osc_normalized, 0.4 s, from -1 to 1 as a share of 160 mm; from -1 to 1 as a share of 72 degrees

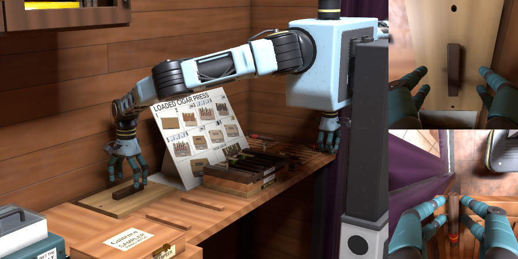R 232 -505 17, 0 -9 -100, 2 100 -9, 25, tips 19 -21 131, 19 20 131, -19 20 131, -19 -21 131. L 551 293 57, 0 0 -100, 100 -1 0, 85, tips 19 51 131, 19 -51 131, -19 -50 131, -19 51 131. Base. Camera -542 1417 617, 58 -78 -25, -80 -60 -1

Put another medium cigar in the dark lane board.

[0.000, 0.000, 0.000, 0.000, 0.000, 0.000, 0.96, 0.000, 0.031, -0.006, 0.000, -0.043, -0.012, 0.000, -0.043, -0.012, 0.000, 0.043, -0.012, 0.000, 0.000, 0.000, 0.000, 0.000, 0.000, -0.53, 0.000, 0.000, 0.000, 0.000, 0.000, 0.000, 0.000, 0.000, 0.000, 0.000, 0.000, 0.000, 0.000, 0.000, 0.000]
